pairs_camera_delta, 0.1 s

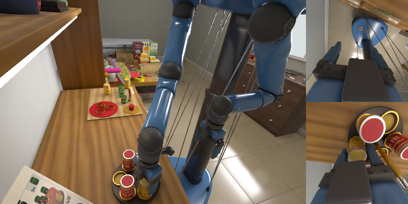R -26 302 572, -9 85 53, -65 -45 62, 62. L 237 202 687, -8 85 53, -45 -50 74, 94. Base. Camera 645, 8 -85 -53

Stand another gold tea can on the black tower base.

R: position x=+1 y=-10 z=-7 | L: position x=+0 y=+0 z=+0 | base forward=+0 left=+0 turn_left=+0.0
